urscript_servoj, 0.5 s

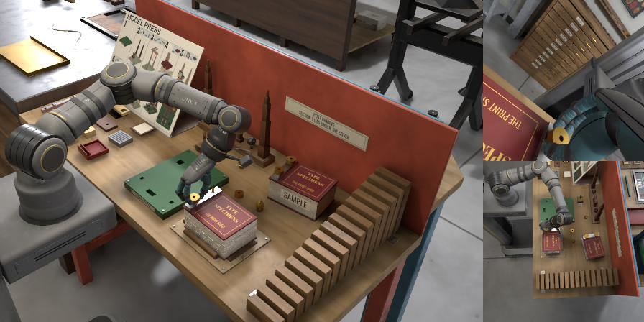R joints -14 73 -85 91 40 104 113, 315 -242 983, -1 5 -100, -98 21 2, 18, tips 13 25 104, 18 54 105, 3 56 105. Torso joints 592. Base. Camera -234 -948 1765, 56 57 -60, 72 -69 3
servoj([-0.2526, 1.2781, -1.4857, 1.5870, 0.6971, 1.8197, 1.9731])
rq_move(199)
set_thumb([0.013, 0.025, 0.104])
set_index([0.018, 0.054, 0.105])
set_middle([0.003, 0.056, 0.105])
set_torso([0.592])
set_base([0.000, 0.000, 0.0000])

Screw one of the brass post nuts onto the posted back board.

servoj([-0.1477, 1.1973, -1.3965, 1.5396, 0.7221, 1.8954, 2.2395])
rq_move(244)
set_thumb([0.013, 0.037, 0.101])
set_index([0.017, 0.048, 0.103])
set_middle([0.003, 0.049, 0.102])
set_base([0.000, 0.000, 0.0002])
